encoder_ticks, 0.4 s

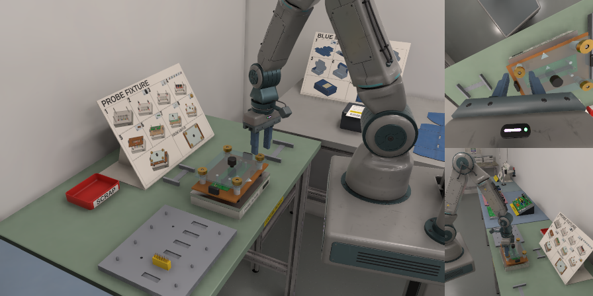R joints -1 21 -28 136 21 27 167, 373 -139 138, 0 0 -100, 53 85 0, 42. Torso joints 611. Base. Camera 203 920 725, 23 -84 -48, -96 -26 0
2033,2283,1725,3593,2292,2359,3952,42,611,0,0,2048

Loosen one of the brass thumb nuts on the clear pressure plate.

2043,2296,1738,3594,2305,2346,3938,42,611,0,0,2048
